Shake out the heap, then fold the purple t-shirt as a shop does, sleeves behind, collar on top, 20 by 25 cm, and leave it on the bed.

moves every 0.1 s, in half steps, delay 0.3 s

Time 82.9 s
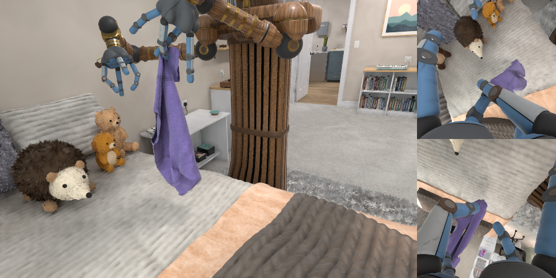C522 R405543520519591462589500545046t500467679i644500659m500533679r354500658e386514645 L460508455442576528543500590000t500485671i616500677m480508667r371500671e497462539

hold
hold
hold
hold
hold
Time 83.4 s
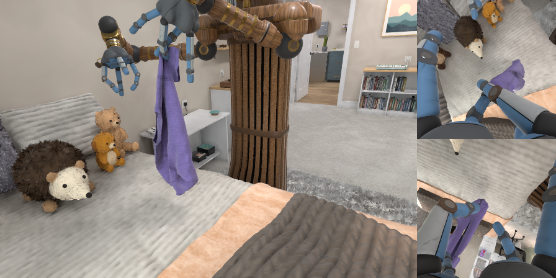C522 R405543520519591462589500545046t500467679i644500659m500533679r354500658e386514645 L460508455442576528543500590000t500485671i616500677m480508667r371500671e497462539

hold
hold
hold
hold
hold
hold
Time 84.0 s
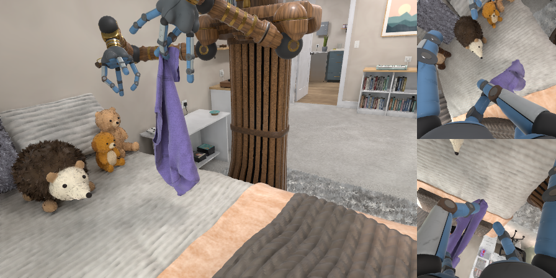C522 R405543520519591462589500545046t500467679i644500659m500533679r354500658e386514645 L460508455442576528543500590000t500485671i616500677m480508667r371500671e497462539

hold
hold
hold
hold
hold
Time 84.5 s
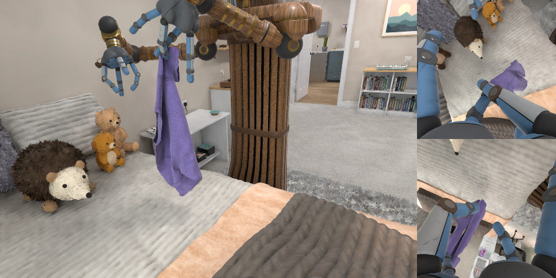C522 R405543520519591462589500545046t500467679i644500659m500533679r354500658e386514645 L460508455442576528543500590000t500485671i616500677m480508667r371500671e497462539

hold
hold
hold
hold
hold
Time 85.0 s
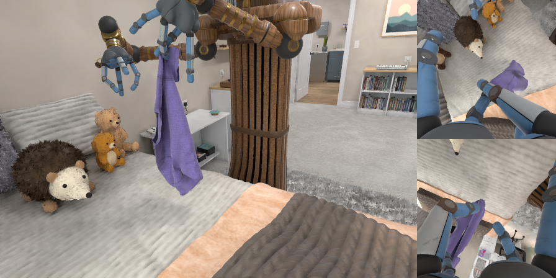C522 R405543520519591462589500545046t500467679i644500659m500533679r354500658e386514645 L460508455442576528543500590000t500485671i616500677m480508667r371500671e497462539

hold
hold
hold
hold
hold
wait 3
